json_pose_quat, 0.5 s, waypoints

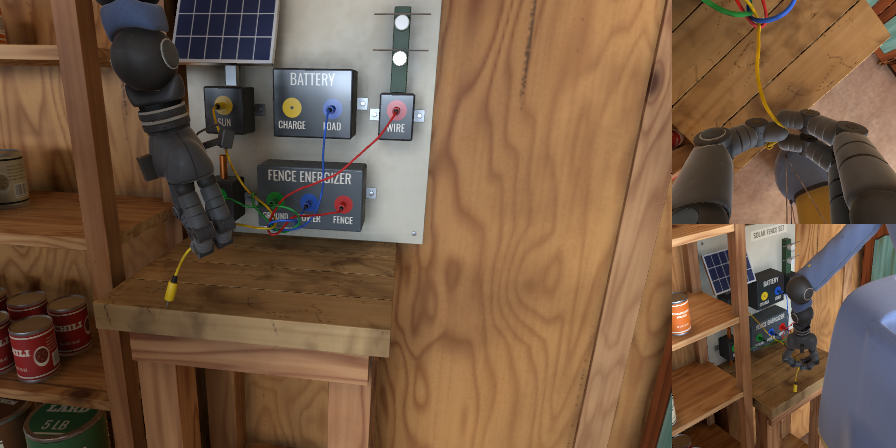R 612 7 862, 22 -11 -97, -40 -92 1, 0, tips 0 -6 156, 15 1 158, -15 3 158. Camera 159 -465 1093, 83 48 -29, 50 -86 2
{"arm": {"position": [0.612, 0.007, 0.862], "rotation": [0.031, 0.972, -0.200, 0.118], "gripper": 0.000, "thumb": [0.000, -0.006, 0.156], "index": [0.015, 0.001, 0.158], "middle": [-0.015, 0.003, 0.158]}}

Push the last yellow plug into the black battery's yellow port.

{"arm": {"position": [0.636, 0.046, 0.874], "rotation": [0.027, 0.928, -0.367, 0.064], "thumb": [0.000, 0.008, 0.147], "index": [0.015, -0.011, 0.151], "middle": [-0.015, -0.008, 0.151]}}
